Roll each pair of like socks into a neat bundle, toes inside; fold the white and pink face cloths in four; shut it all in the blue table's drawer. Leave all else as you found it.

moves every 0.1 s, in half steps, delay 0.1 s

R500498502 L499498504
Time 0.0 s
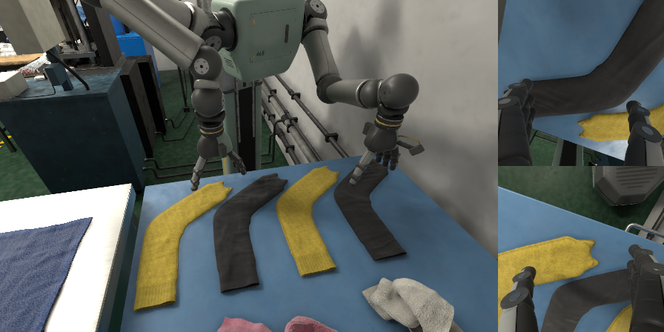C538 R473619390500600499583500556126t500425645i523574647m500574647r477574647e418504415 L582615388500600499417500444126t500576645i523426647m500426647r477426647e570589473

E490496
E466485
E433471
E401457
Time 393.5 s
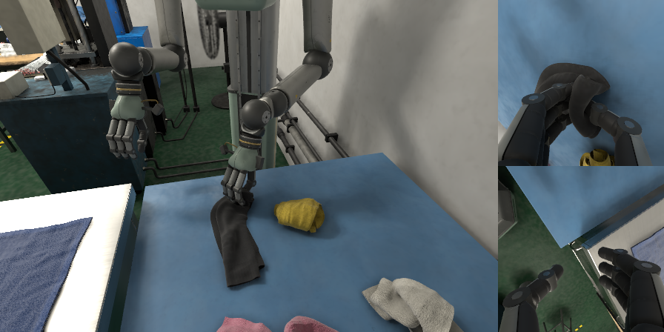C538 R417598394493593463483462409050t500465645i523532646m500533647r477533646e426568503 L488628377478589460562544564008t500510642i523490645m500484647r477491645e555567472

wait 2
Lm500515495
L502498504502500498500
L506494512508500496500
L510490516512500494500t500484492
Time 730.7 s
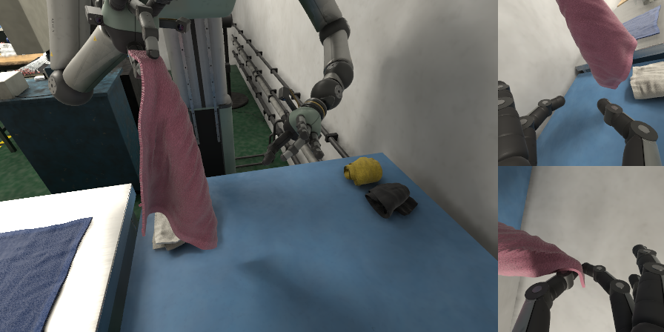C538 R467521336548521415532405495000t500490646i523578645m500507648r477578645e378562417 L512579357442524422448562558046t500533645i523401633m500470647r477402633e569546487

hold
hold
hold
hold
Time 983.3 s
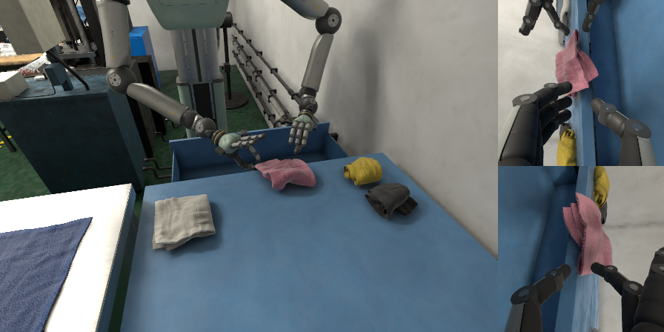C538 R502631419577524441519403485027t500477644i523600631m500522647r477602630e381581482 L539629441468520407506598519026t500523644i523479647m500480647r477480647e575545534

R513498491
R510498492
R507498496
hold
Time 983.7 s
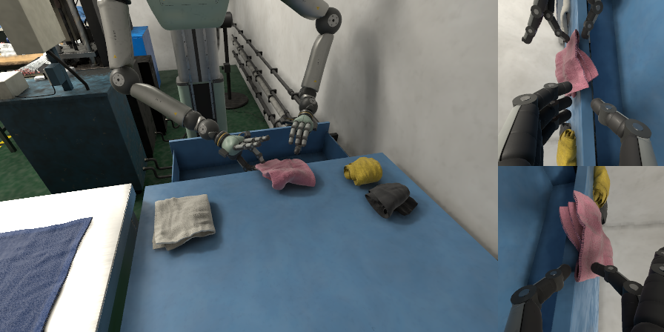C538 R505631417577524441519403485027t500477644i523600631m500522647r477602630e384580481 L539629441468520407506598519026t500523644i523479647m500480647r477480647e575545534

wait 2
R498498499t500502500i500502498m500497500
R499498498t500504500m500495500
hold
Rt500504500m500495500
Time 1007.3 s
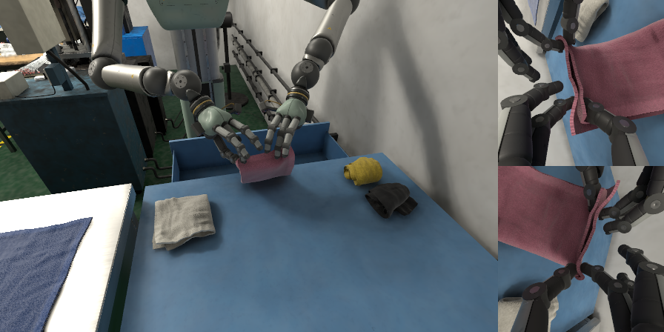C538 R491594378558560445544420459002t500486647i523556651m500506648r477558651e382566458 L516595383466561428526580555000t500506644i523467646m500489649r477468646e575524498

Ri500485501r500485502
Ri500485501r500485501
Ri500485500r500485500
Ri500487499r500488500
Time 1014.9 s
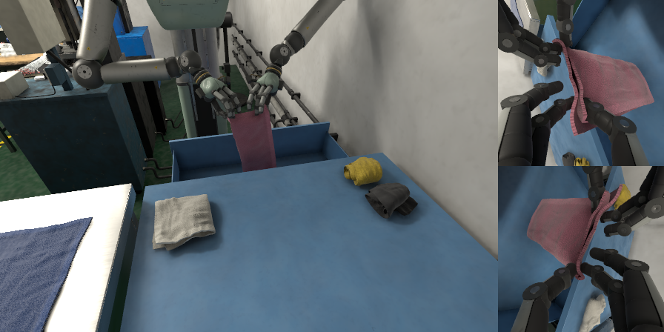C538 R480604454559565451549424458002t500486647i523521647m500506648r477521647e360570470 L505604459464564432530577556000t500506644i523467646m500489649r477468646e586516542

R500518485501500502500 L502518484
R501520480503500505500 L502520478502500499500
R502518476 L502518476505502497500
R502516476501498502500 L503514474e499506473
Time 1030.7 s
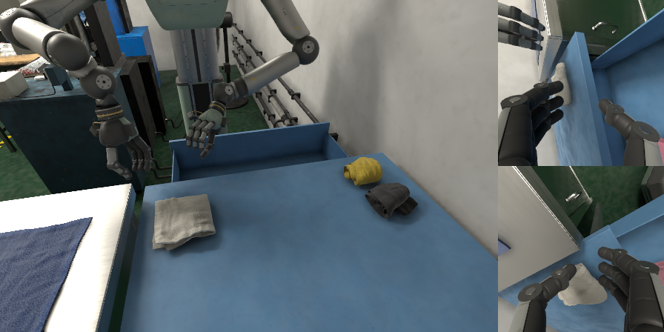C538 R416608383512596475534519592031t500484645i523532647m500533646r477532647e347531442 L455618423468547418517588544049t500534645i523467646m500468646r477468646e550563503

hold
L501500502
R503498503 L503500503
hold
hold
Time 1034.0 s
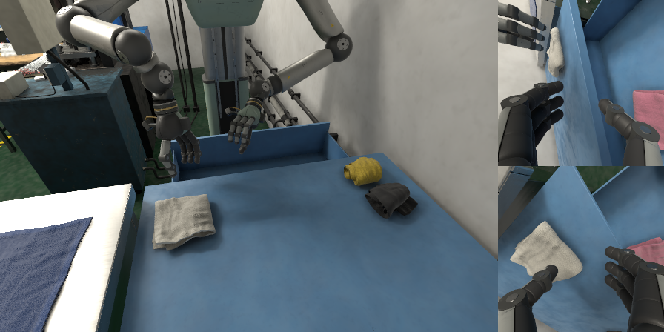C538 R449608390512596475534519592068t500456645i523542647m500542646r477542647e379531448 L488618430469547418517588544049t500534645i523467646m500468646r477468646e582563510

hold
hold
R502504486501488504500
R502510469500476508500
R504512462499472510500
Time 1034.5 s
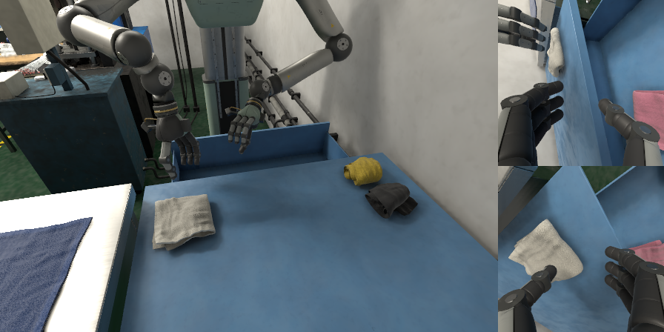C538 R449609386511597477525520595069t500456645i523542647m500542646r477542647e382530446 L488618430469547418517588544049t500534645i523467646m500468646r477468646e582563510

R504512462501470511500
R504510464502470509500
R502510463500472508500
R502512463499472510500
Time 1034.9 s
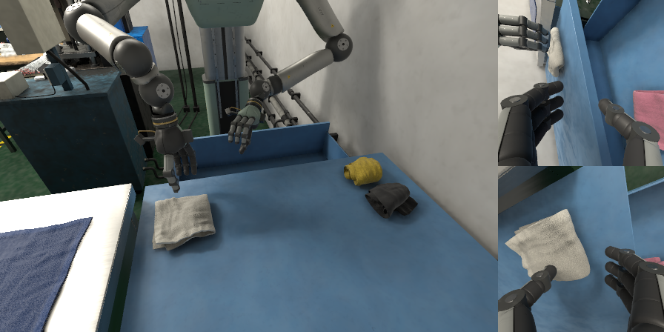C538 R450612378509598480502520598069t500456645i523542647m500542646r477542647e391528442 L488618430469547418517588544049t500534645i523467646m500468646r477468646e582563510

R504512464499472510500
R506514462499472510500
R504514462501472511500
R503514466501472511500
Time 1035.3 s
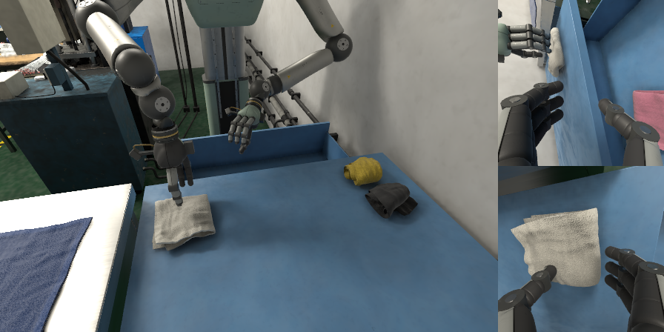C538 R450616369506598483480518596069t500456645i523542647m500542646r477542647e403526438 L488619430469547418517588544049t500534645i523467646m500468646r477468646e582563510

R503514466500474508500
R502512478500484506500
R501508490501492502500
R501508496
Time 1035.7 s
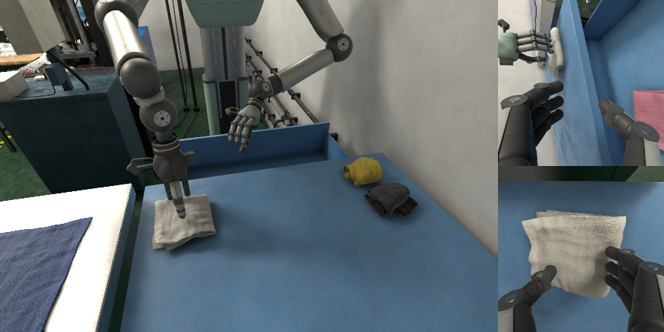C538 R451618363503599485467516593069t500456645i523542647m500542646r477542647e415524437 L488619430469547418517588544049t500534645i523467646m500468646r477468646e582563510

R501510498502500501500
R501512498504500501500
R502510499502498501500
R503506497499498502500
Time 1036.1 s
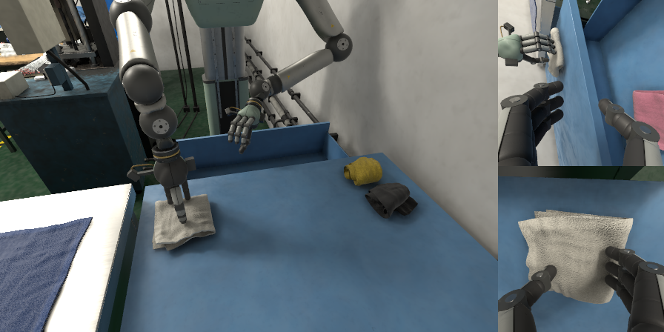C538 R451621362503599487466514593069t500456645i523542647m500542646r477542647e425525437 L488619430469547418517588544049t500534645i523467646m500468646r477468646e582563510

R501512496e570502511
R502514499e553508512
R498508501502498501500e540512513
R497502503504496501500e528512510
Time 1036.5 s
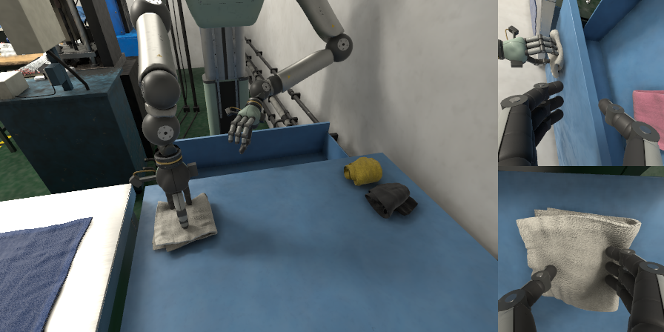C538 R452623360503599487465513593069t500456645i523542647m500542646r477542647e437526439 L488618430469547418517588544049t500534645i523467646m500468646r477468646e582563510

R496504505504498501500
R496510507504500501500
R496512507
R495512509502500501500
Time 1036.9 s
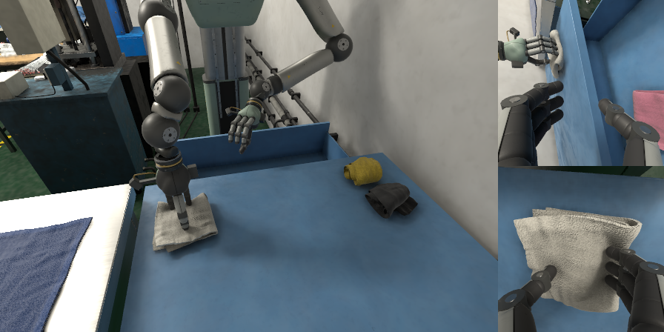C538 R452624359502599489464511593069t500456645i523542647m500542646r477542647e438527440 L488618430469547418517588544049t500534645i523467646m500468646r477468646e582563510

R495510509
hold
hold
hold
hold
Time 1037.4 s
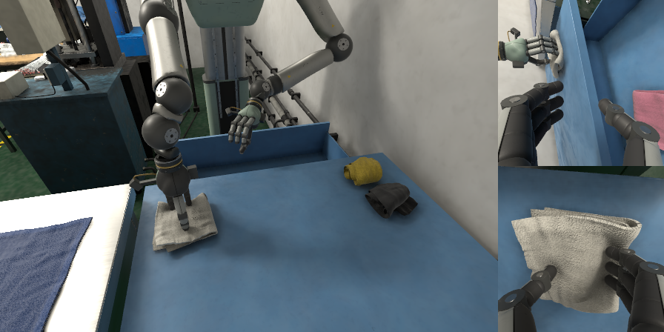C538 R452624359502599490464510593069t500456645i523542647m500542646r477541647e439527440 L488618430469547418517588544049t500534645i523467646m500468646r477468646e582563510

R496510513502506501500e494500498
R499510520504512499500
R499510525504514499500
R501510525504514499500e494498498
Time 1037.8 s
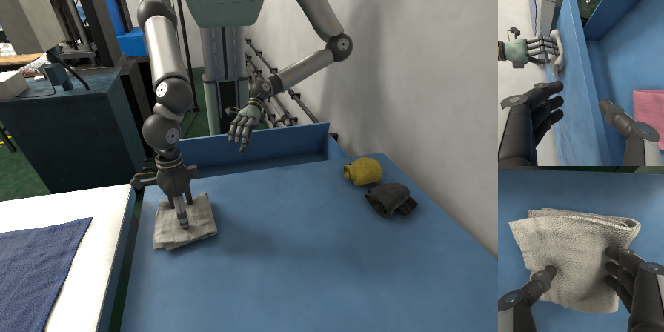C538 R452624361501600492470508595068t500456645i523541647m500542646r477541647e438526440 L488618430469547418517588544049t500534645i523467646m500468646r477468646e582563510

R501510527504514499500
R499512527506514500500
R499512525506516500500
R501512525504514499500
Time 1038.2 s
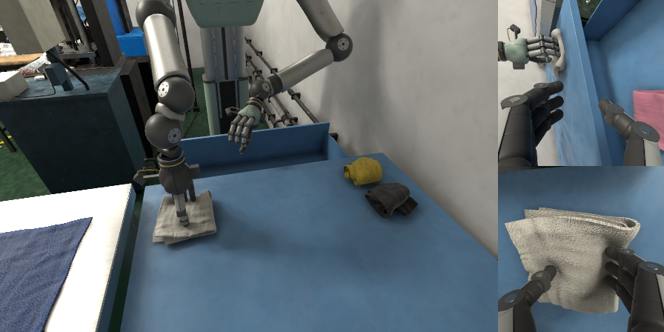C538 R453625364501600496481504598069t500455645i523541647m500542646r477541647e438526440 L488618430469547418517588544049t500534645i523467646m500468646r477468646e582563510

R500510521502508501500
R498510516502504501500
hold
hold
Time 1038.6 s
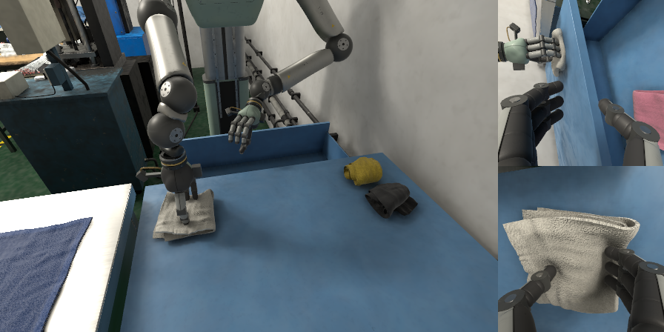C538 R453625366500600497485503599069t500455645i523541647m500542646r477541647e438525440 L488618430469547418517588544049t500534645i523467646m500468646r477468646e582563510

hold
R500508516502514501500
R502508521504526499500
R504508522504532499500
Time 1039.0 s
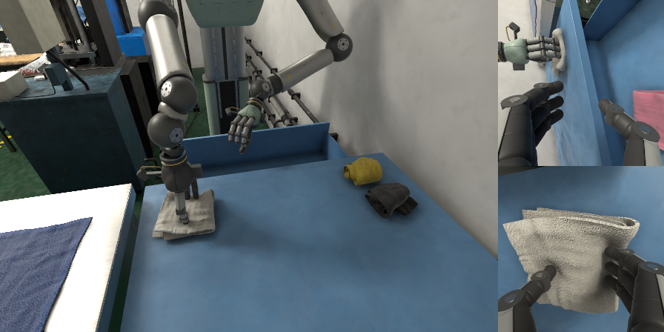C538 R454625367500600498493502600069t500455645i523541647m500542646r477541647e439526440 L488618430469547418517588544049t500534645i523467646m500468646r477468646e582563510

R504506522504532501500e501504502
R504506522504534501500e495496496
R502504521504534499500e498500499
R501504519502532499500
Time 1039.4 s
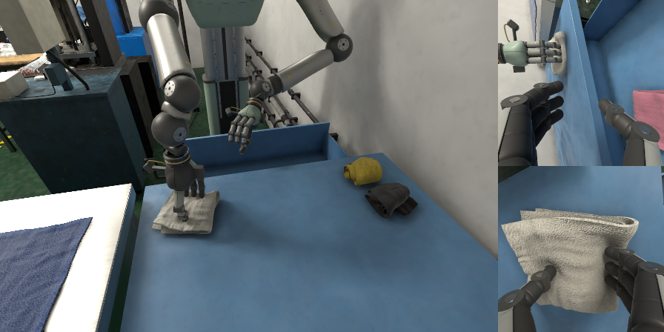C538 R455625369500600501517499598069t500455645i523541647m500542646r477541647e439525440 L488618430469547418517588544049t500534645i523467646m500468646r477468646e582563510

R502506517502532501500
R502506515502534501500e501506502
R500506515502534501500e494500498
R498506514500532500500e496504499
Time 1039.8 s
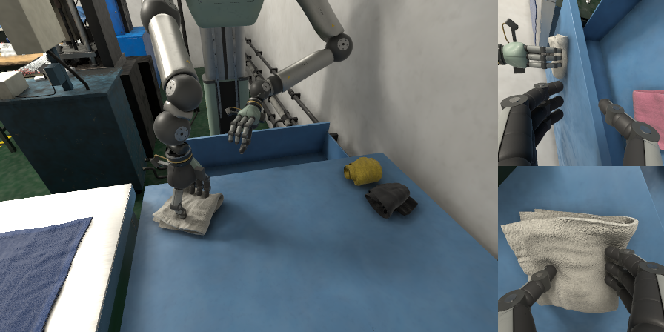C538 R456625370501600501540499591069t500455645i523541647m500542646r477542647e440525440 L488618430469547418517588544049t500534645i523467646m500468646r477468646e582563510

R500504515500532500500e505510505
R500506515502532499500e507512506
R500506515502532499500e499506502
R500506515502534501500e492500498
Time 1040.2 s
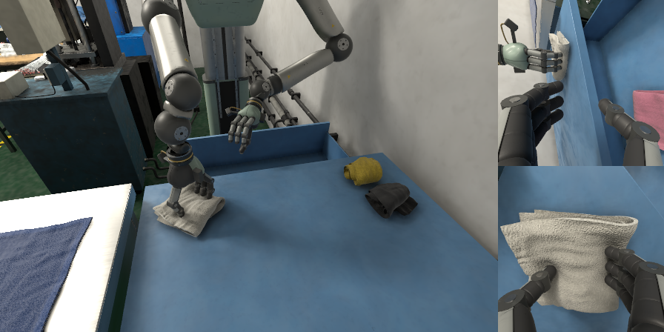C538 R457625371501600501560498580069t500456645i523541647m500542646r477542647e440526440 L488618430469547418517588544049t500534645i523467646m500468646r477468646e582563510

R500504515502534501500
R500504515502534501500
R502506515502534499500e496504501
R502506515500532500500e487498496
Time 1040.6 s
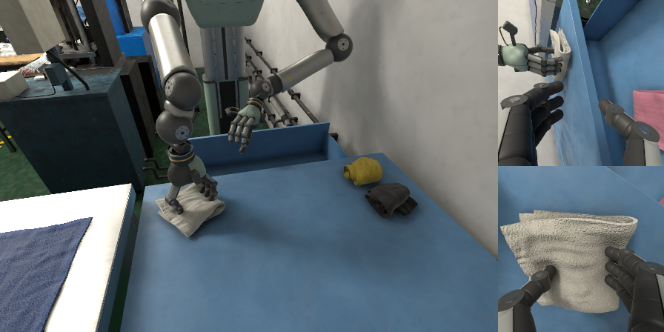C538 R458625371502600501578498563069t500456645i523541647m500542646r477542647e440525440 L488618430469547418517588544049t500534645i523467646m500468646r477468646e582563510

R500504515500532500500e491500495
R500504515502532499500e499506502
R500504515502532499500e498506501
R499504512502520501500e495502503
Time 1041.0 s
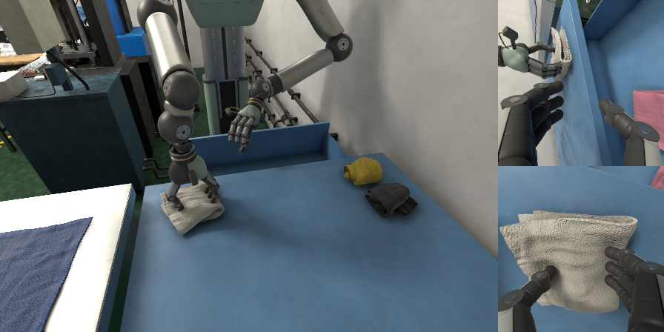C538 R459625372502600501590498544069t500456645i523541647m500542646r477542647e438525439 L488618430469547418517588544049t500534645i523467646m500468646r477468646e582563510

R497504512e498502501
R497504512500502500500e501506502
Re501508502
hold
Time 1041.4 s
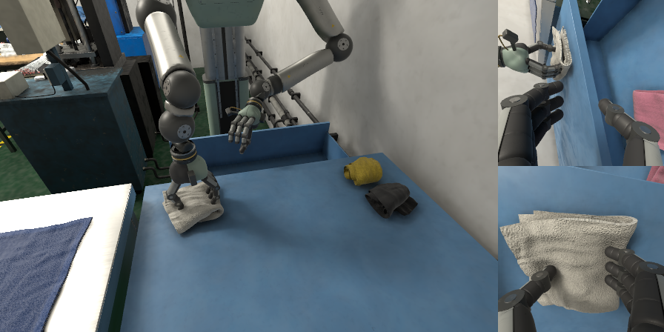C538 R459625372502600500591498540069t500456645i523541647m500542646r477542647e438525439 L488618430469547418517588544049t500534645i523467646m500468646r477468646e582563510

hold
hold
R499504512502514501500
R501504513502526499500e496504501
R503504513501532498500e483500493
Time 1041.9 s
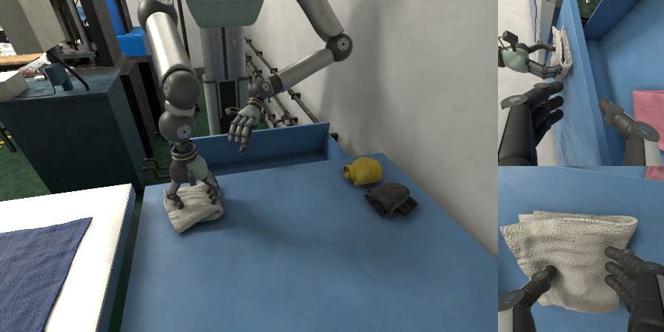C538 R459625373502600501595498532069t500456645i523541647m500542646r477542647e438525439 L488618430469547418517588544049t500534645i523467646m500468646r477468646e582563510

R499504512500534500500e487500496
R499504512500532500500
R501504513500532500500
R501504513502532501500
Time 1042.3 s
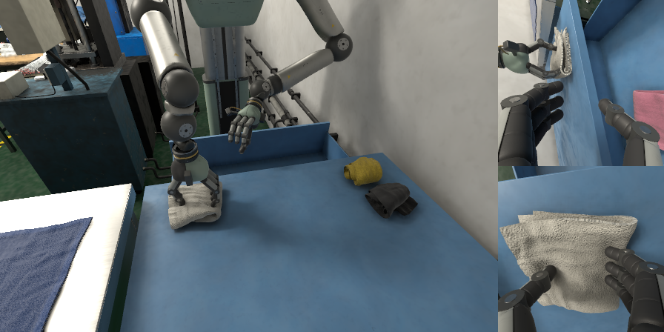C538 R460625373503600499600498509069t500456645i523541647m500542646r477542647e434524438 L488618430469547418517588544049t500534645i523467646m500468646r477468646e582563510

R501504513502534501500
R503502511500534500500
R501502511500532500500
R501504513500532500500
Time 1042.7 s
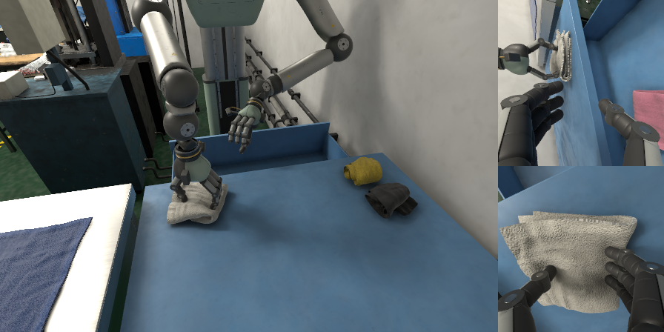C538 R461625374502600499599498485069t500456645i523541647m500542646r477542647e435525439 L488618430469547418517588544049t500534645i523467646m500468646r477468646e582563510

R501504511500532500500
R499502510501534498500
R501502511502534499500
R501504511502532501500
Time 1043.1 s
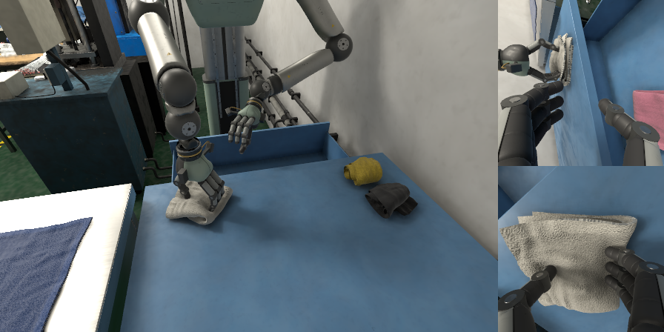C538 R462625374503600499592497462069t500456645i523541647m500542646r477542647e434525439 L488618430469547418517588544049t500534645i523467646m500468646r477468646e582563510

R503502511500532500500
R501502513500534500500
R499502510500532500500
R501502511500532500500
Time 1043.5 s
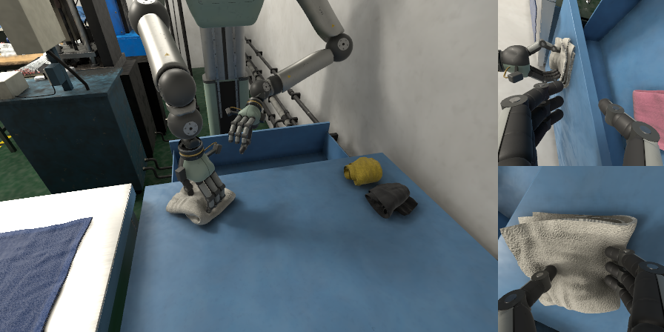C538 R463625375502600498581497441069t500456645i523541647m500542646r477542647e433526439 L488618430469547418517588544049t500534645i523467646m500468646r477468646e582563510

R501502511500534500500
R501504511500534500500
R502502509500532500500
R500502508500532500500
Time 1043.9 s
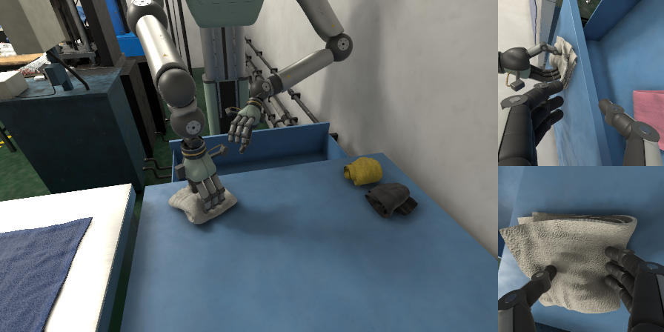C538 R464625376501600498565497424069t500456645i523541647m500542646r477542647e432527439 L488618430469547418517588544049t500534645i523467646m500468646r477468646e582563510

R500502508500532500500
R500502508502534501500
R500502508502532501500
R500502508500520500500
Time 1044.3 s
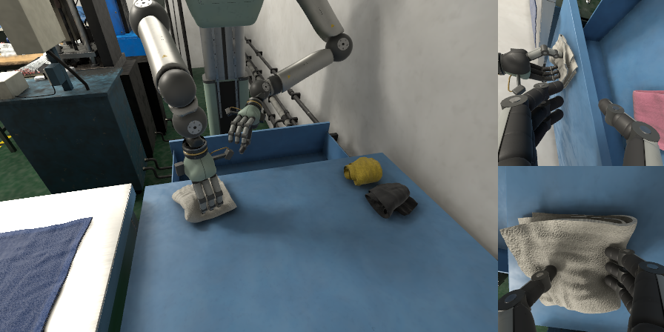C538 R465625376501600498545498411069t500456645i523541647m500542646r477542647e434527439 L488618430469547418517588544049t500534645i523467646m500468646r477468646e582563510

hold
hold
R496502507
hold
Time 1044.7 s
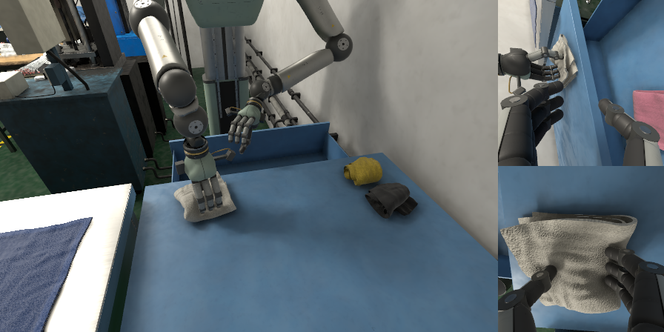C538 R465625376501600498542497409069t500456645i523541647m500542646r477542647e433527439 L488618430469547418517588544049t500534645i523467646m500468646r477468646e582563510

hold
R499502512500508500500 L496504501498504501500
R500502516500518500500 L490508497495508503500
R502502517500520500500 L488510497493508502500
